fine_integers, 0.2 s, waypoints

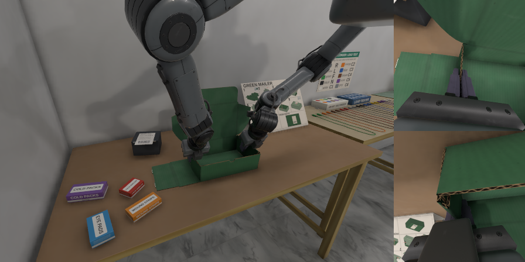R 320 67 47, 52 -24 -82, 33 94 -7, 14. L 406 294 44, 52 -22 -82, -38 -93 0, 8. Base. Camera -126 685 461, 72 -56 -41, -62 -78 -1
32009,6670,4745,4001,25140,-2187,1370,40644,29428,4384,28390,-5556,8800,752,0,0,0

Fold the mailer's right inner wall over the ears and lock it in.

32294,7003,4531,3686,25202,-3254,706,40433,29234,4298,28381,-5826,8729,438,5,8,1
